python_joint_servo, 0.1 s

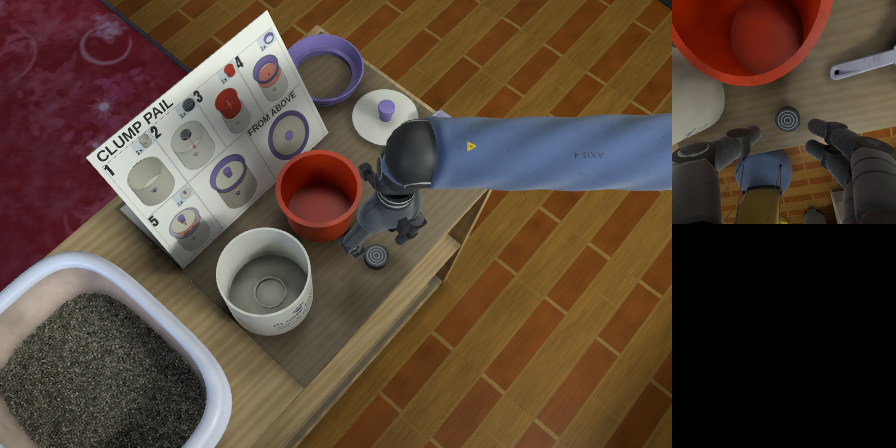R joints 129 51 -130 110 -70 21 -114, 722 -369 106, 2 8 -100, -20 -98 -8, 60, tips 0 -42 176, 15 40 178, -15 40 178. Torso joints 532. Base. Camera 444 -28 1173, 30 -26 -92, -65 -76 0
arm.servo_j([2.251, 0.894, -2.266, 1.912, -1.227, 0.359, -1.992])
arm.gripper.move(0.060)
arm.move_thumb(0.000, -0.042, 0.176)
arm.move_index(0.015, 0.040, 0.178)
arm.move_middle(-0.015, 0.040, 0.178)
torso.move(0.532)
base.move(0.000, 0.000, 0.000)

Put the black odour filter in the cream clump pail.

arm.servo_j([2.203, 0.903, -2.268, 1.921, -1.195, 0.313, -1.986])
arm.gripper.move(0.061)
arm.move_thumb(0.000, -0.042, 0.177)
arm.move_index(0.015, 0.041, 0.178)
arm.move_middle(-0.015, 0.041, 0.178)
